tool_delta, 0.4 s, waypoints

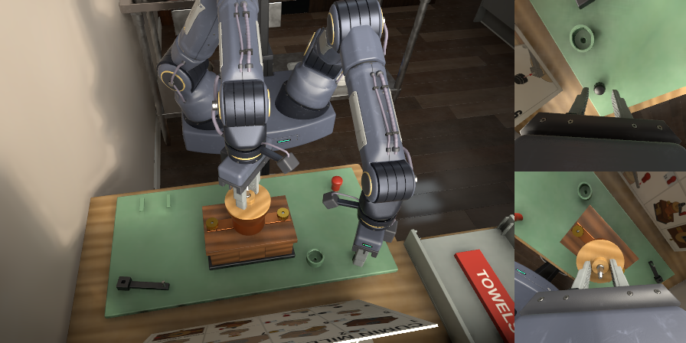R -22 581 470, 0 100 0, -51 0 -86, 35. L 219 706 419, 0 100 0, 36 0 93, 43. Base. Camera 758, 0 74 68, 100 0 0

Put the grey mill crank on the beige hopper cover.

R496502490499500499505 B500500500
